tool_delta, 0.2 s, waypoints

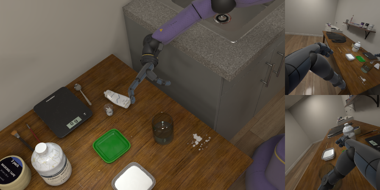R -49 889 703, 42 43 -80, -88 0 -47, 83, tips 17 -31 90, 26 113 92, 7 113 92. L 395 738 335, -54 63 56, 72 0 70, 83, tips 17 11 104, 26 -92 107, 7 -92 107. Camera 1078, -7 78 62, 100 9 0

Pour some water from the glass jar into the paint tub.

R482500509t500500500i500499500 L485500513500500500500
